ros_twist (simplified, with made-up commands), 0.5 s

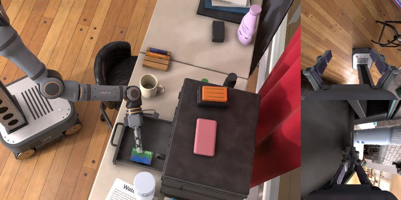R 346 -724 67, -32 -83 -45, -34 -34 88, 1. L 641 215 130, 0 0 -100, 0 -100 0, 106. Camera 122 -1111 1499, 24 35 -91, 85 -52 2

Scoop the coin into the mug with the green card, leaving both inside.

right_twist: {linear: {x: 0.001, y: -0.001, z: -0.021}, angular: {x: -0.09, y: 0.07, z: 0.00}}
right_gripper: {position: 0.000}
left_twist: {linear: {x: 0.000, y: 0.002, z: 0.000}, angular: {x: 0.00, y: 0.00, z: 0.00}}
left_gripper: {position: 0.106}
